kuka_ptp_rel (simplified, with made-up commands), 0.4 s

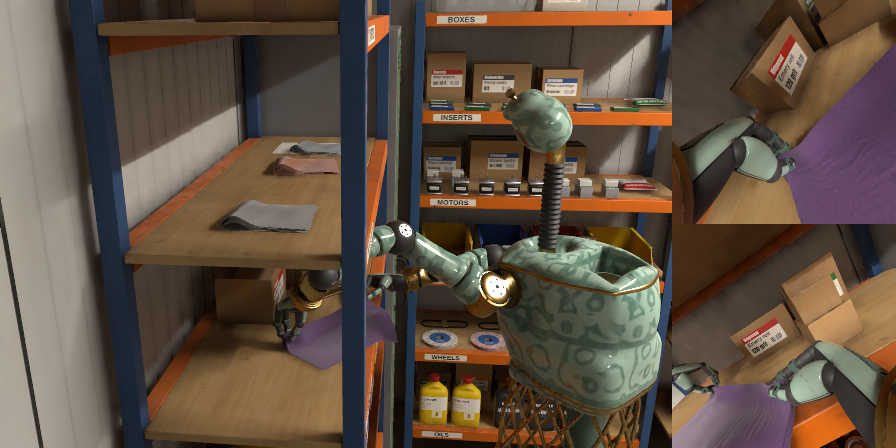R joints 76 -15 95 80 18 29 -38, 336 306 1210, -29 94 -20, 96 29 -3, 0, tips 13 32 105, 17 43 106, 5 42 107. L joints 136 33 -89 71 85 -81 -96, 289 553 1204, 5 1 -100, -98 -19 -5, 0, tips 12 -38 102, 18 -48 105, 4 -48 104. Torso joints 835. Camera -743 1250 1856, 74 -59 -31, -62 -78 -1

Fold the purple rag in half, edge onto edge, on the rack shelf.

R: PTP_REL {A1 -1.42, A2 -0.52, A3 0.35, A4 -1.39, A5 -2.57, A6 1.31, A7 0.67}
L: PTP_REL {A1 -2.68, A2 2.51, A3 4.22, A4 -8.13, A5 -0.64, A6 0.61, A7 3.30}
